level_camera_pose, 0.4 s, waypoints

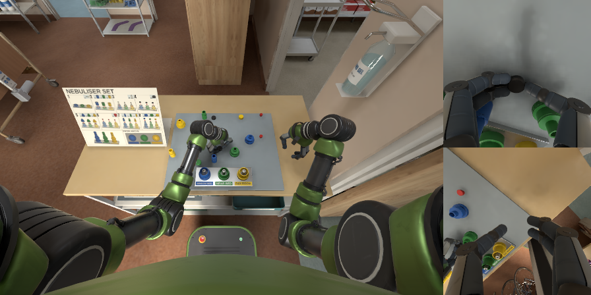R 287 644 355, 0 100 0, 70 0 -71, 34, tips 0 -26 145, 12 25 147, -12 25 146. L -9 802 449, 2 100 1, 91 -3 41, 20, tips 0 19 128, 12 -18 130, -12 -17 130. Base. Head 0 60. Camera 1631, 0 87 50, 100 0 0
R572661339500600500570500429034t500500500i500500500m500500500 L498701362502600501591497541020t500500500i500500500m500500500 B500500500 E500500

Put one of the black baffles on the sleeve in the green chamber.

Rt500499501m500500501 L498695362502600501591497541005t500496499i500502499m500502499
